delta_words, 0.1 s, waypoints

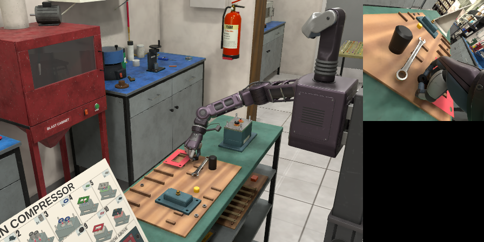R 60 766 1369, 0 100 1, -51 1 -86, 10, tips 14 23 90, 15 55 91, 6 37 55, -8 33 50, -18 33 45. Base. Camera 775, 0 39 92, 100 0 0

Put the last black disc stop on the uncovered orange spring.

R right 3 up 16 away 4 tipaway 0 close 10t500503499i500497499m500500500r500500499l500500500 B500499500
